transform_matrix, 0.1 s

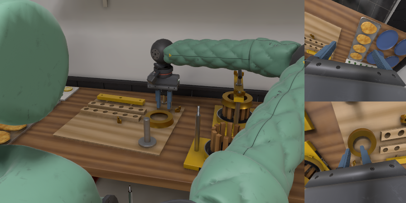R 835 -134 88, 0 -1 -100, 15 99 -1, 30. L 697 378 316, 0 0 -100, 0 100 0, 110. Camera -158 -247 582, 89 14 -43, 15 -99 -2
right matrix: -0.989 0.150 -0.003 0.835 0.150 0.989 -0.008 -0.134 0.001 -0.008 -1.000 0.088; gripper: 0.030
left matrix: -1.000 0.001 -0.003 0.697 0.001 1.000 -0.001 0.378 0.003 -0.001 -1.000 0.316; gripper: 0.110

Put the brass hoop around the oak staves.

right matrix: -0.983 0.184 0.003 0.850 0.184 0.983 0.001 -0.114 -0.003 0.002 -1.000 0.066
left matrix: -1.000 0.000 -0.002 0.697 0.000 1.000 0.000 0.377 0.002 0.000 -1.000 0.316
